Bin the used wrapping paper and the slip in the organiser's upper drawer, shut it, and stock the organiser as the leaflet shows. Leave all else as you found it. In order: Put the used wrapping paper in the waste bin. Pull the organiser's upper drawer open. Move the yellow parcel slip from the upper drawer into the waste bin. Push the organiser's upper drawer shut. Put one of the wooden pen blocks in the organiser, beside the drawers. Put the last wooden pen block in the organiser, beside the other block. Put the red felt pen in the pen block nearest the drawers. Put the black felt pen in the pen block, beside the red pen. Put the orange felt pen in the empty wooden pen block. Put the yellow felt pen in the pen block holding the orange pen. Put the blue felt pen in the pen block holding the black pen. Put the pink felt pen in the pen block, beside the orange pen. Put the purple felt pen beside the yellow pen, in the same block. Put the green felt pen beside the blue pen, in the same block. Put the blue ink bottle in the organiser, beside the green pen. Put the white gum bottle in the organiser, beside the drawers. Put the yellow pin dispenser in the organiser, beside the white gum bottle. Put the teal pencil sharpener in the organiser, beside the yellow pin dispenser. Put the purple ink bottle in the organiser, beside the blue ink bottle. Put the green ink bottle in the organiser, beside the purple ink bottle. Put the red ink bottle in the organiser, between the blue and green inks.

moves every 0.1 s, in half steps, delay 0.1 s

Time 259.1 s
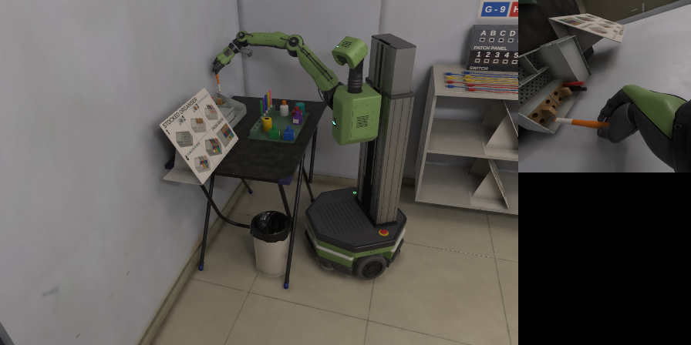C532 R431672789439573529455498411007t515536624i523559626m506558625r490543556e537641775

hold
hold
hold
R500502500503498502500
R500506500504496505500
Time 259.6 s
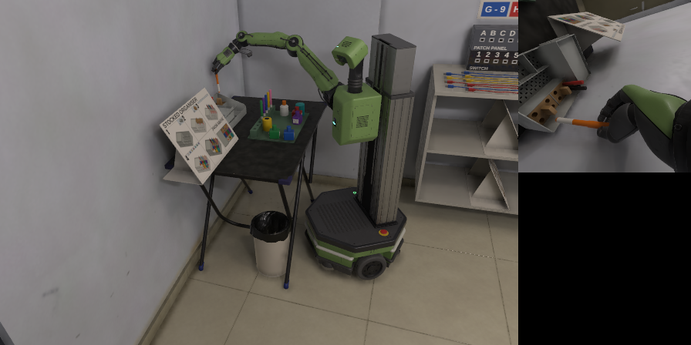C532 R431672789438573530455498411007t515536624i523559626m506558625r490543556e537641775

R502516501503494507500
R502524501503494507500m500493497
R500538500
R498546499
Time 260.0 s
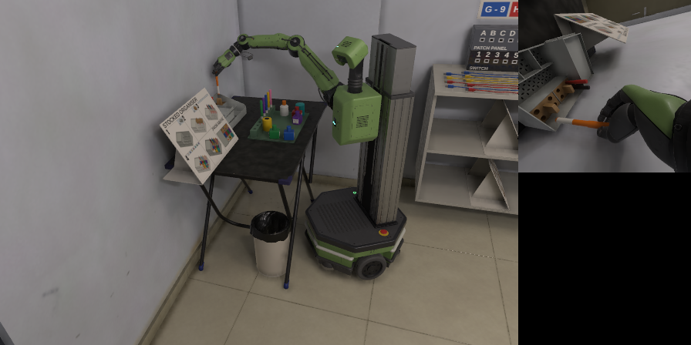C532 R431676789434570529459499409007t515536624i523559626m506558625r490543556e539642778

R497546500
R497540500
R498524499
hold
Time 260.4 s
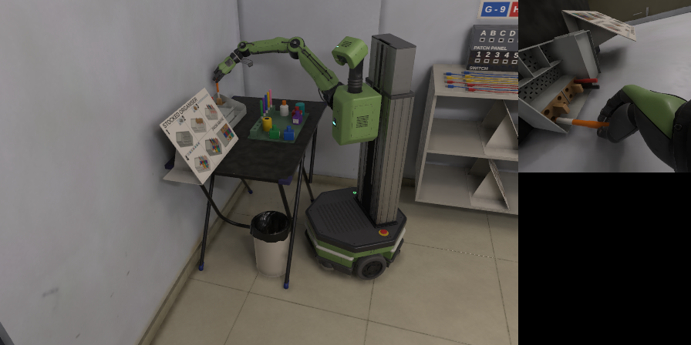C532 R430685789434569529459499409007t515536624i523559626m506558625r490543556e539645780

hold
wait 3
R500500500498500499500
R500502500498502499500
hold
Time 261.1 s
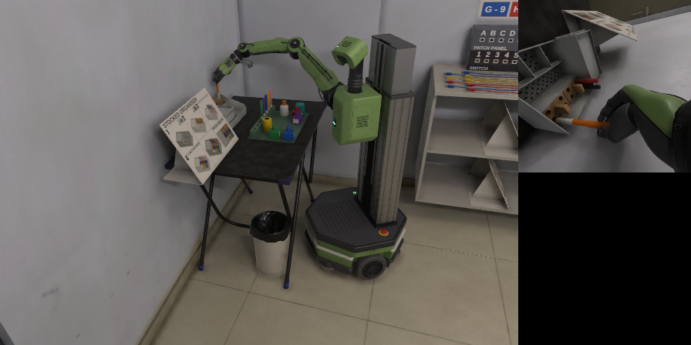C532 R430685789435570529458499409007t515536624i523559626m506558625r490543556e539646781

R500504500497502500500
R500508500
R500510500
R500512500
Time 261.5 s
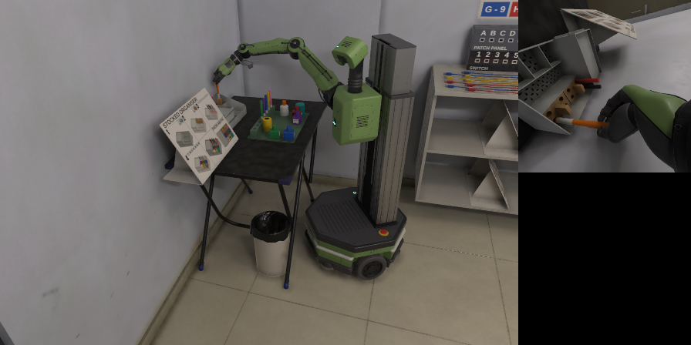C532 R430686789435570529457497410007t515536624i523559626m506558625r490543556e539646781

R500512500
hold
hold
hold
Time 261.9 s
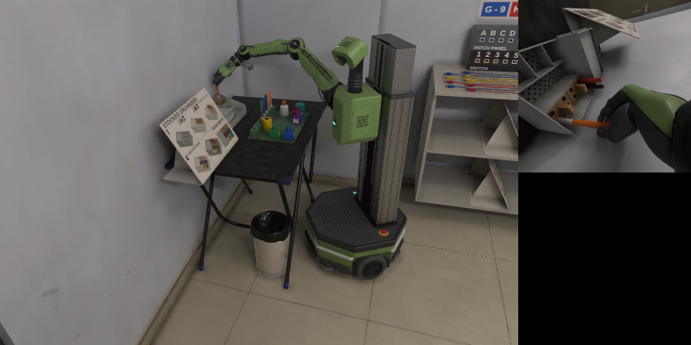C532 R430688789435570529457497410007t515536624i523559626m506558625r490543556e539647782

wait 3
R500518497502500501500
R500534497
R500544500500502500500
R500542500500504500500
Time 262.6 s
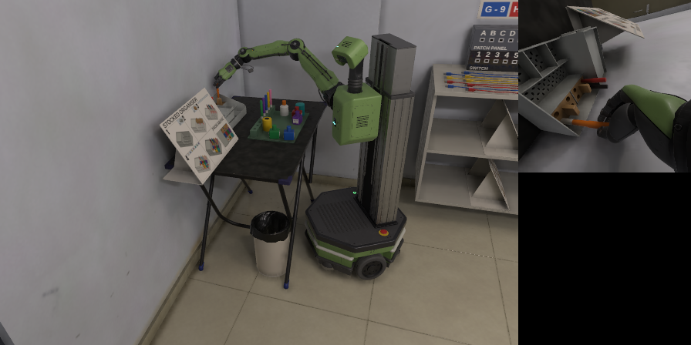C532 R430693789435570529457498410007t515536624i523558626m506558625r490543556e539648782

R500536500
R500526500500502500500t501515495
R501514498
hold
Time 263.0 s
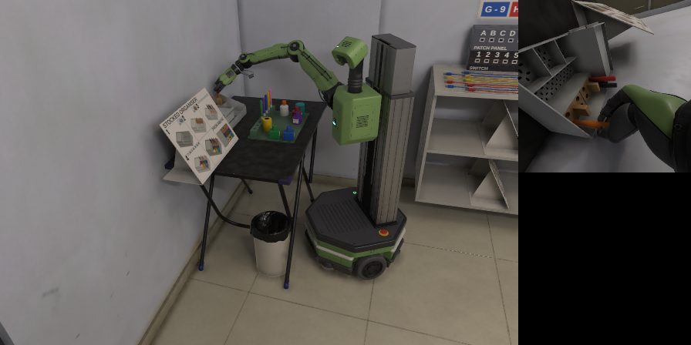C532 R430700789435570531455498411007t514536624i523558626m506558625r490543556e539651784

R500500500
hold
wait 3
Rt501511497i499493498m500495498
Rt500504499i500498499m500498499
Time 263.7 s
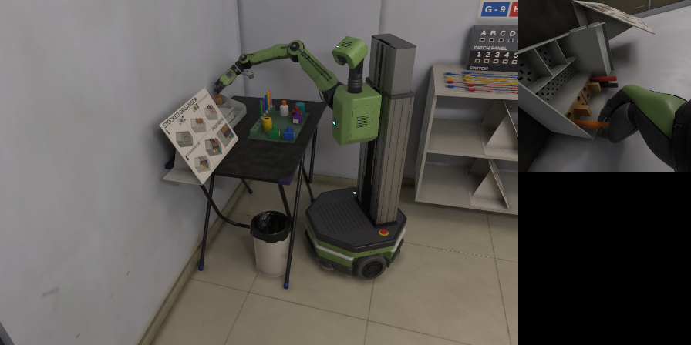C532 R430700789435570531455498411007t514536624i523558626m506558625r490543556e539651784

Rt500499500i500501500m500501500
Rt500498500i500503500m500502500
Rt500497500i500503500m500503500
Rt500496500i500504500m500504500
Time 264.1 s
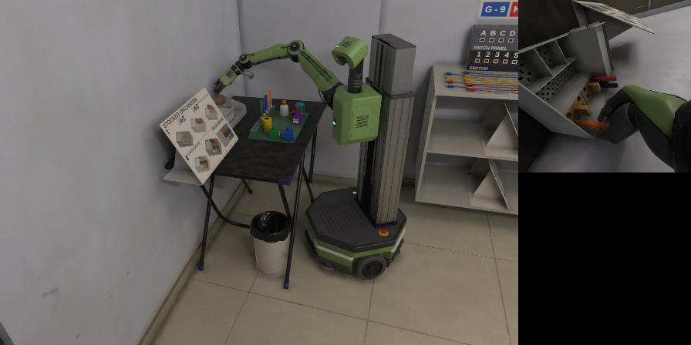C532 R430700789435570531455498411012t514533625i524560626m506560625r490543556e539651784

Rt501495500i500505500m500505500r500498504
Rm500503500r500497506
Rr500498508
hold
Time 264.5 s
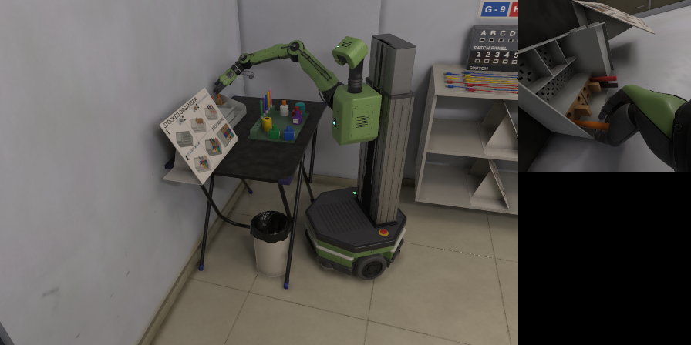C532 R430700789435570531455498411022t515528625i524565626m506565625r490540560e539651784

R498496499r500500504
R498480499
R500462500500498500500
R502450497500494500500
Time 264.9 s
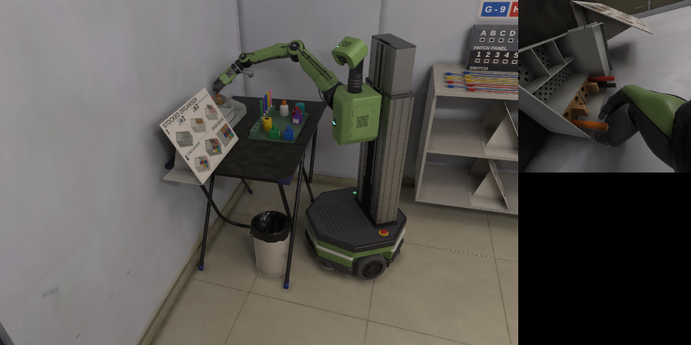C532 R430698789435570531455498411022t515528625i524566626m506565625r490540566e539650784

R507448490500492500500
R518456474500482497500
R532466459500472497500
R541472448500466497500
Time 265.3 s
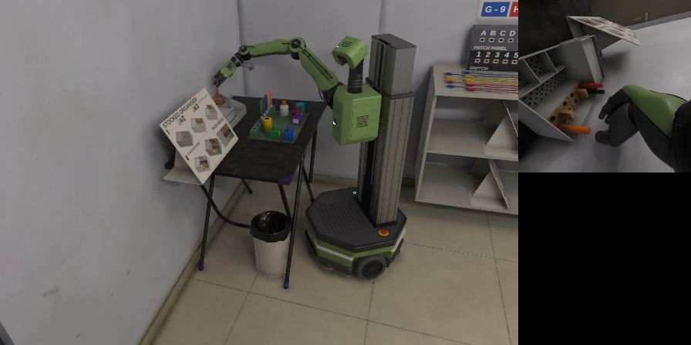C532 R432688785433571524464498407022t515528625i524566626m506565625r490540566e540647782

R548476446498464496500
R553480447501462496500
R553480449500462497500
R556482452500462497500
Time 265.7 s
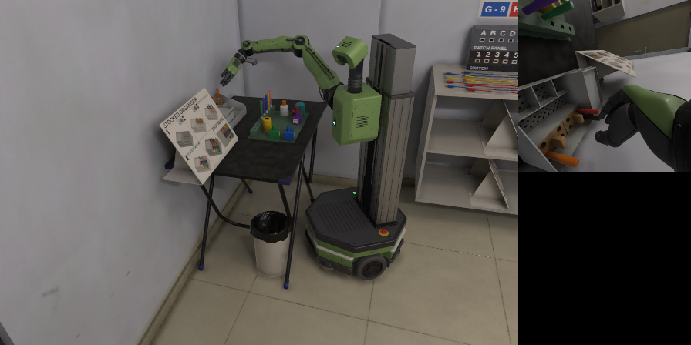C532 R442683773431572506490499401022t515528625i524566626m506565625r490540566e545644784

R557484454500462500500
R557486457500460500500
R559490458500462500500
R559492461500462500500
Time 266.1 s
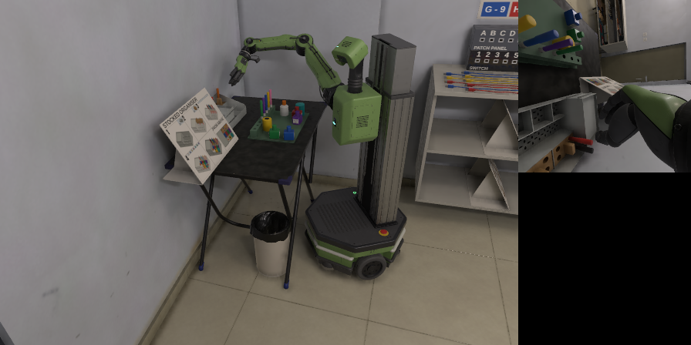C532 R453680763432572487518499402022t515528625i524566626m506565625r490540566e549643785

R560494464499462502500
R556498469497464500500
R550506474497466500500
R538512481497472500500
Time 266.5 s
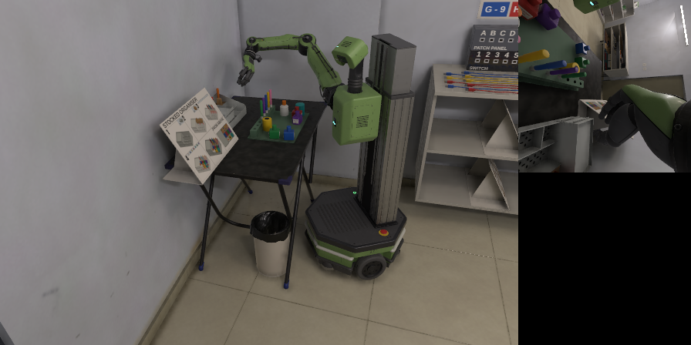C532 R465679755437571469543498410022t515528625i524566626m506565625r490540566e553644787

R526514487498480499500
R515510493
hold
hold
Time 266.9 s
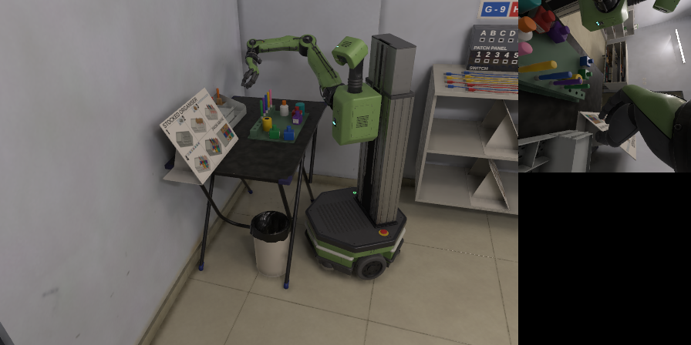C532 R470681752441571461553497415022t515528625i524566626m506565625r490540566e554645789

hold
R500500500500500500500
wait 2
B500500494
B500500480
B500500462
R500500503 B500500450
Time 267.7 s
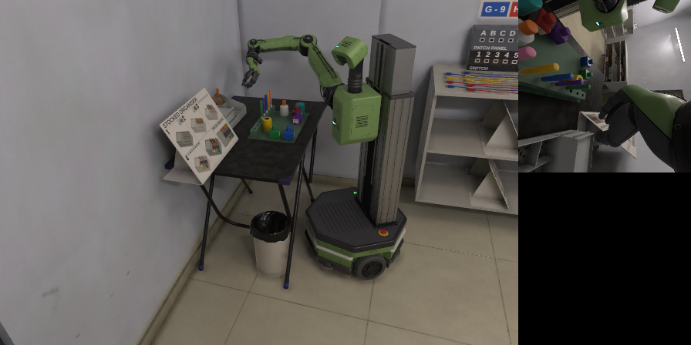C532 R472681755441571462552497414022t515528625i524566626m506565625r490540566e556645790

R500500503 B500500448
B500500457
B500500475
hold
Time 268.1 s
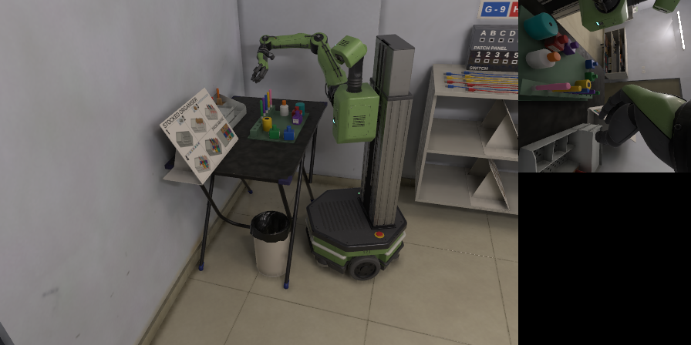C532 R483681774436571470539497408022t515528625i524566626m506565625r490540566e571645796

R498500496
hold
hold
hold
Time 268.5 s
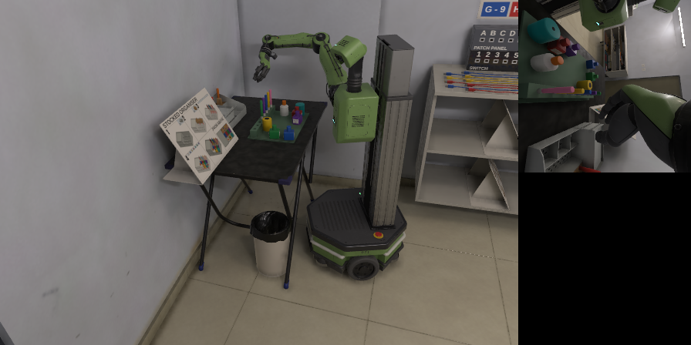C532 R484681776436571472538497407022t515528625i524566626m506565625r490540566e573645797

R506504495500494500500t500497500i500503500m500504500
R515508489497488500500
R524512483496482502500
R532516479493476503500
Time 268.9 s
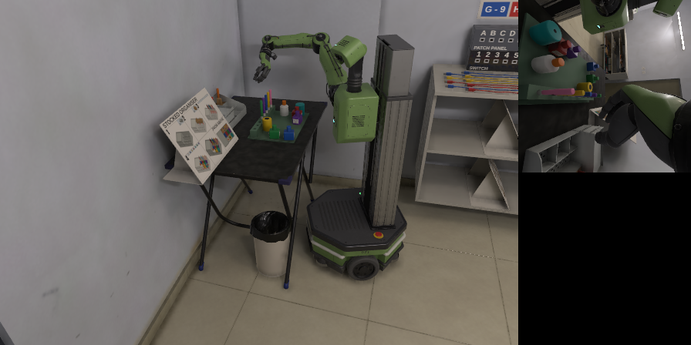C532 R486682774437571468542497409027t515526625i524568626m506568625r490540566e573646797

R537518475493472503500
R538520473493470503500
R537520475493472503500
R534520480492476501500
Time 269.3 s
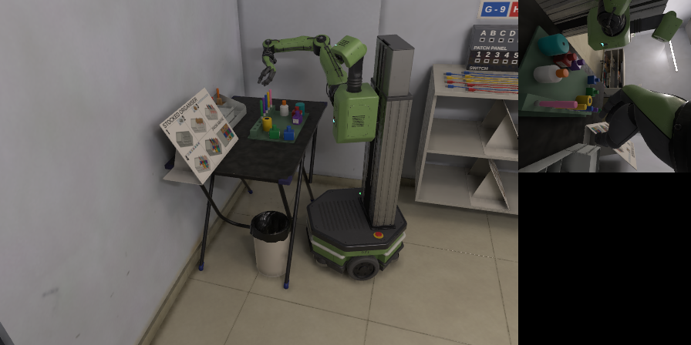C532 R493685769443568454558494419029t515525625i524569626m506569625r490540566e574649799

R525520486492480501500
R517520490494486501500
hold
R504504498
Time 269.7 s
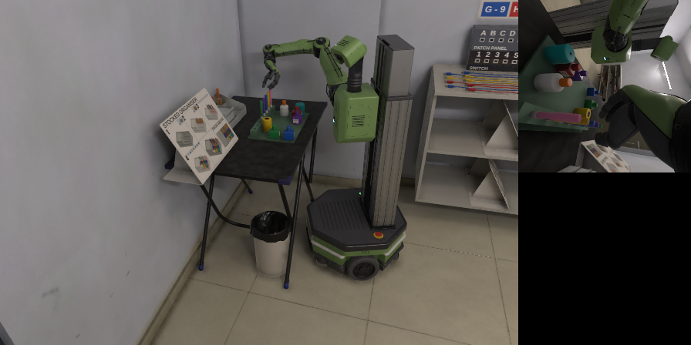C532 R499689765449564442569491428029t515525625i524569626m506569625r490540566e574653801

hold
hold
hold
R502514501500496500500
R502528504500492500500
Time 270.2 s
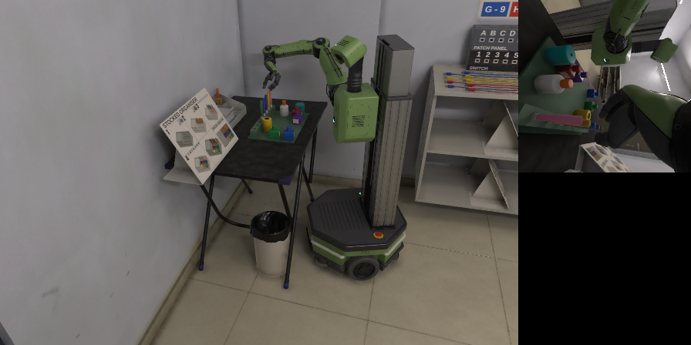C532 R499690765450564442570490429029t515525625i524569626m506569625r490540566e574653801

R500538503500490500500
R499540502500492500500
R500534500501494498500
R500528500501496498500
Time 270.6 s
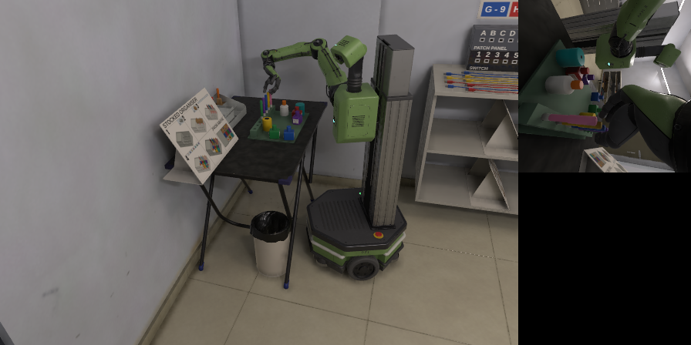C532 R499697765454564438574490434029t515525625i524569626m506569625r490540566e570654801

hold
R500506500500498500500
R500500500
hold
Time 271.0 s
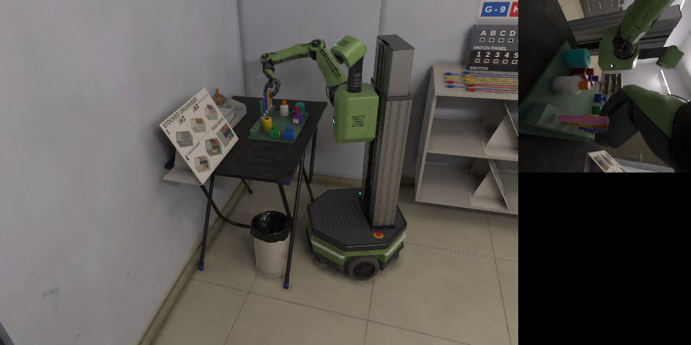C532 R499701765455564437576490435029t515525625i524569626m506569625r490540566e569655801

hold
Rt500507500i500494500m500495500
hold
R498500499500500500500t500506500i500494500m500495500
Rt500505500i500494500m500495500
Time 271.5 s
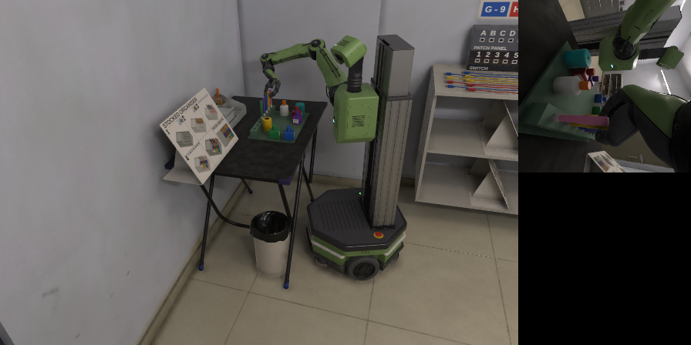C532 R499701765455564438576490435020t515530625i524564626m506565626r490540566e569655800

Rt500505500i500494500m500495500
Rt500505500i500494500m500494500
Rt500501500i500498500m500494500
Rt501504499i499497499m500499499
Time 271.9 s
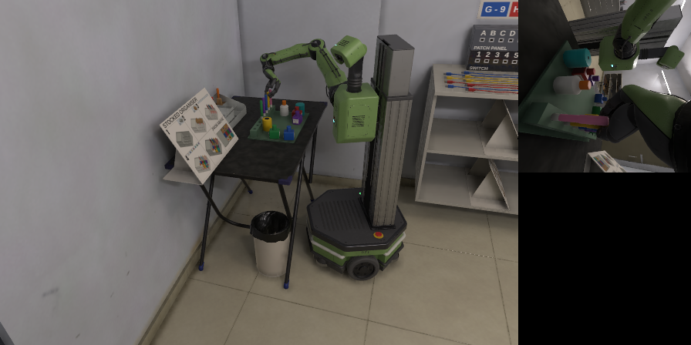C532 R499701765455564438576490435010t515534625i524559626m506560626r490540566e568655800

R500500500t501509497i499496498m500498498r500500499
Rt502514496i499494498m500497498r500500497
R501492498500502500500m500496498
R501478498500504500500i499493498m499495498r500500497
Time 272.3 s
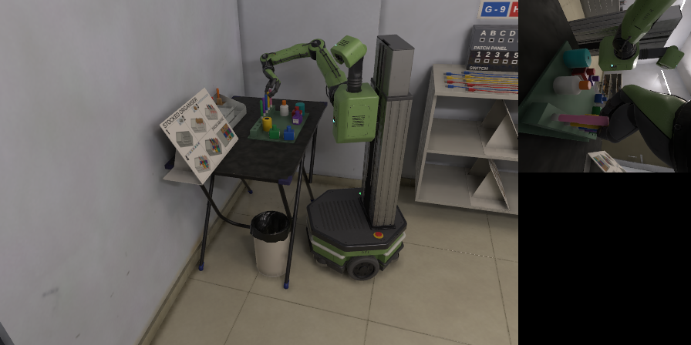C532 R499701765455564438576490435008t515535625i524558626m507559625r490540564e568655800

R501464498500506500500r500500497
R501458498500508500500
R501460498500508500500r500500497
R501464498499506502500
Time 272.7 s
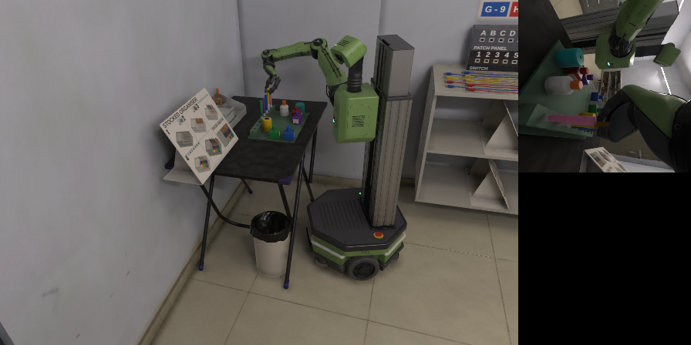C532 R499694765453564440573490432008t515535625i524558626m506559625r490540561e571654801

R500476500499504502500t501511496r500501497
R500488500
hold
Rm500496498r500501499
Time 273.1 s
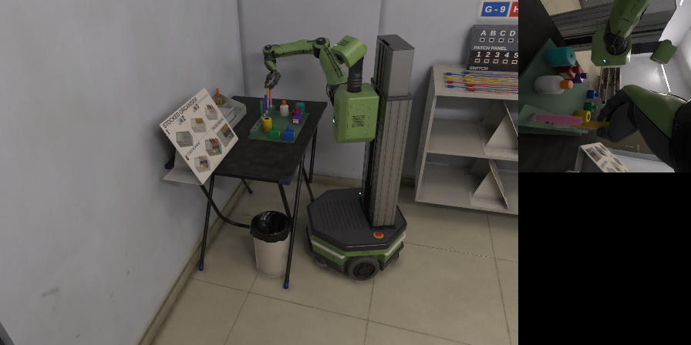C532 R500689765450564441571490430008t514536624i524558626m506558625r490541557e574653801

hold
hold
R493490503504506498500t502515495i498491496m500494497r500502499
R485478507505514496500t503516494i498490496
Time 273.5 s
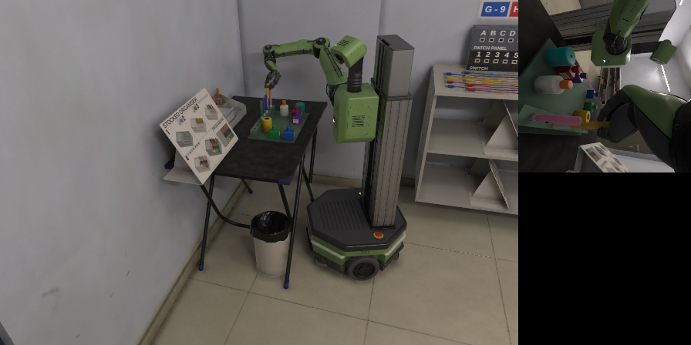C532 R500689765450564441571490430008t514536624i524558626m506558625r490542556e574653801

R477472511508522496500t503517494
R470472515509528494500
R462472519510532493500
R461472521509534494500
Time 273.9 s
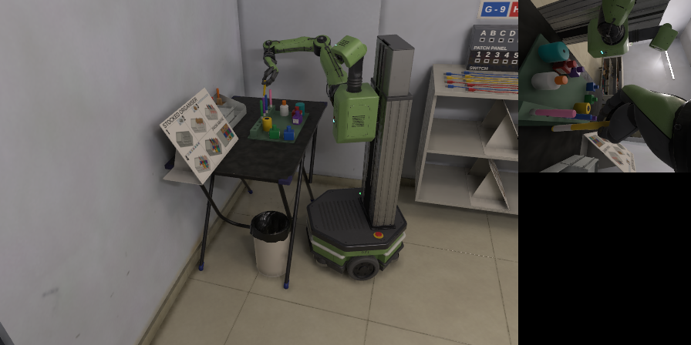C532 R495684768445568452559492420006t514536624i525557625m506558625r490544555e574649799

R461474521508532496500
R463476521508530496500
R471480516505524496500
R480486511504518498500
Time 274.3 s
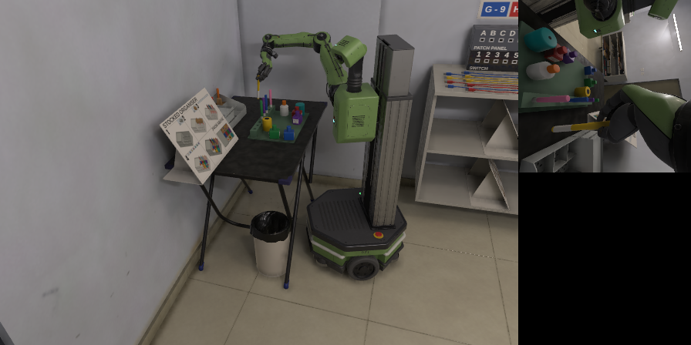C532 R487679773439573470539495408006t514536624i525557625m506558625r490544555e573644796

R489492505
Rt505516495i497490497
hold
R500500500
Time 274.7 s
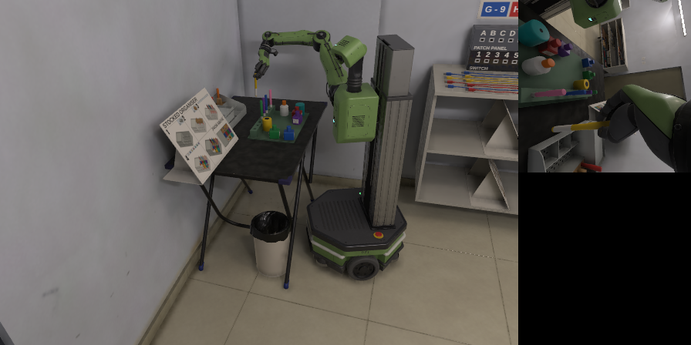C532 R484678775438575476532496405006t514536624i525558626m506558625r490544555e573642795

hold
hold
B500500505
B500500519
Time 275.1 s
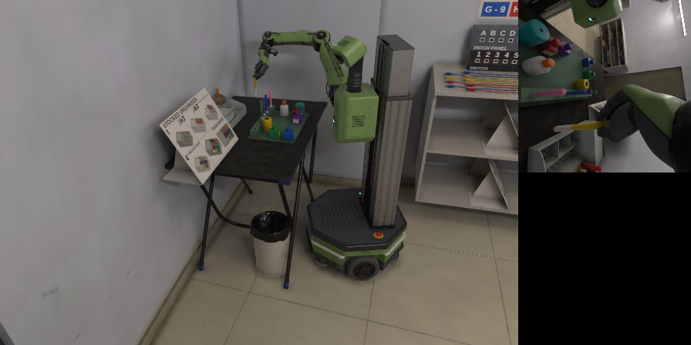C532 R484678775438574476532496405007t514536624i524558626m506558625r490544555e573642795

B500500537
R498500496 B500500551
B500500553
B500500544
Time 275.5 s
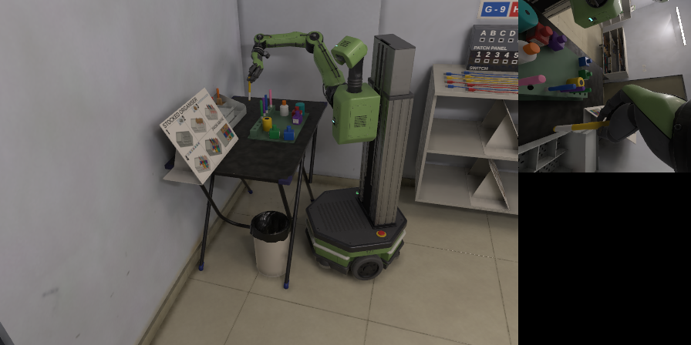C532 R475678760441574470542496409006t514536624i524558626m506558625r490544555e563642791

B500500527
hold
R502498504
Ri497488496
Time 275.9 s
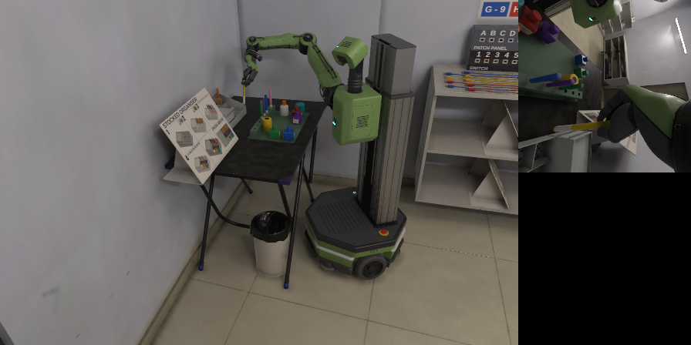C532 R470678751443575466548497412006t514536624i524558626m506558625r490544555e554642786

R500500500
hold
hold
R492490504500508500500
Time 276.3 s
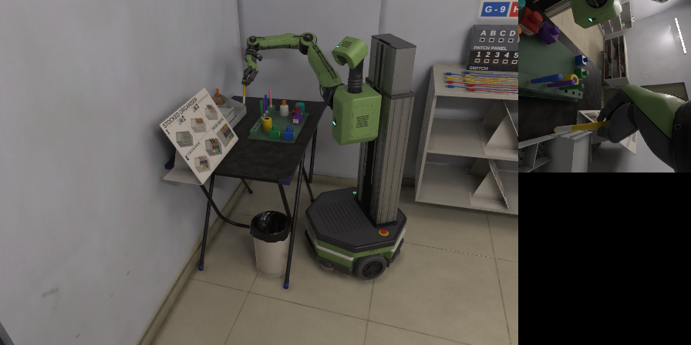C532 R470677752443574466548496412007t514536624i524558626m506558625r490544555e554642787

R481482509503516500500
R469480512504524498500
R458484517502532497500
R451490521501536496500
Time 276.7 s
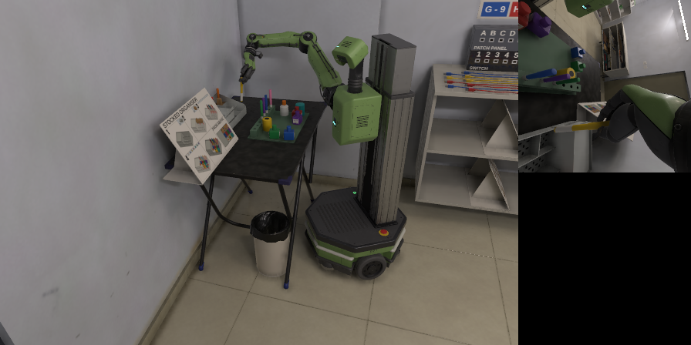C532 R465674754440576475536497407007t514536624i524558626m506558625r490544555e554640785

R447492523500538497500
R445494525500540497500
R444496527498540499500
R443498528498538499500
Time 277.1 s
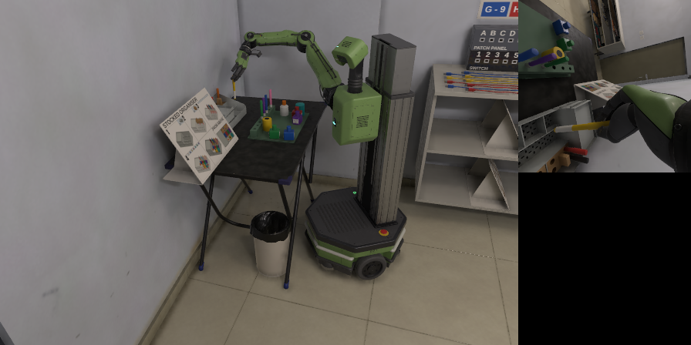C532 R454673760437577492509496400007t514536624i524558626m506558625r490544555e551638782

R445500530497538500500
R445500530497538500500
R445498532496540502500
R445498532495540504500
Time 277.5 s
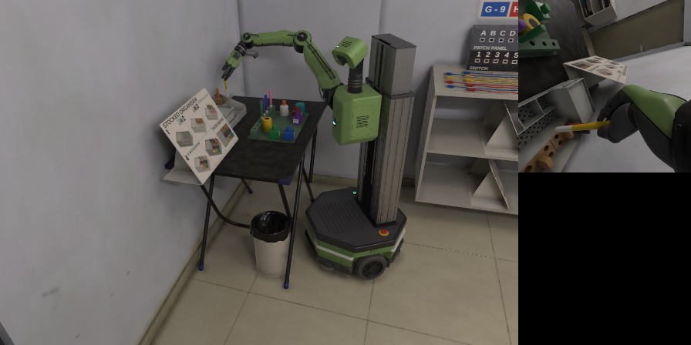C532 R443673767438578508481494402007t514536624i524558626m506558625r490544555e546638779

R447500533495538504500
R450498533495536507500
R454498531495532507500
R464496523495526507500
